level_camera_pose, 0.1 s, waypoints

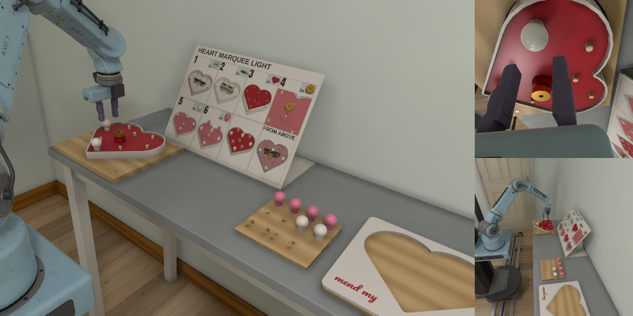R -335 421 1030, 1 100 0, 62 0 79, 34. Base. Camera 1303, 3 47 88, 100 -6 0
R416605508501600500562500579034 B500500500

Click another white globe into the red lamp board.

R431603496500600499562501578034
